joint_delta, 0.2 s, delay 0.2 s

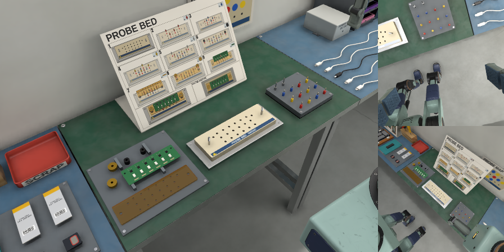R joints 15 9 -27 110 4 62 -44, 344 -261 340, 0 0 -100, 0 -100 0, 138. Torso joints 426. Base. Camera -8 411 690, 61 -32 -72, -51 -86 -5

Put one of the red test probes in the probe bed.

R499513503504506485502460
